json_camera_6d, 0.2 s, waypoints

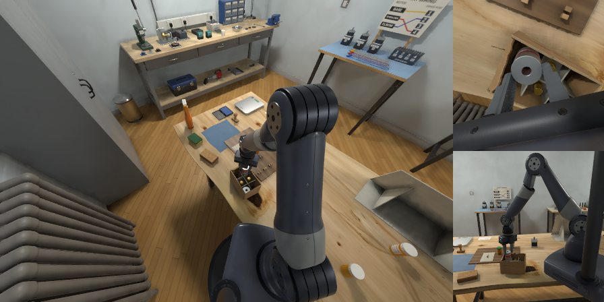R 98 88 797, 3 54 84, 95 24 -18, 39. Base. Camera 810, 0 -61 -79
{"arm": {"position": [0.098, 0.088, 0.797], "rotation": [0.298, -0.807, 0.511, 0.954, 0.236, -0.184], "gripper": 0.039}, "base": [0.000, 0.000, 0.000]}

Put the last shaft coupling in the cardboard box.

{"arm": {"position": [0.098, 0.097, 0.809], "rotation": [0.298, -0.803, 0.517, 0.954, 0.240, -0.178], "gripper": 0.001}, "base": [0.000, 0.000, 0.001]}
